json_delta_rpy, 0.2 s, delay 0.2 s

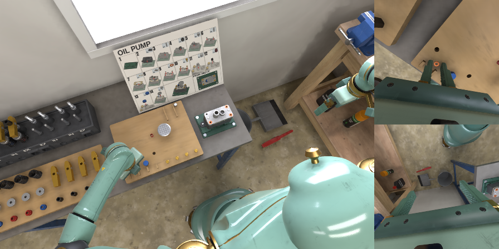R 310 -381 236, 0 0 -100, 0 100 0, 110. L 415 351 36, 0 0 -100, 48 -87 0, 20. Base. Camera 189 211 953, 33 -13 -94, -38 -93 0

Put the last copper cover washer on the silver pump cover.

{"left": {"position": {"x": 0.1, "y": 0.0, "z": -0.5}}}
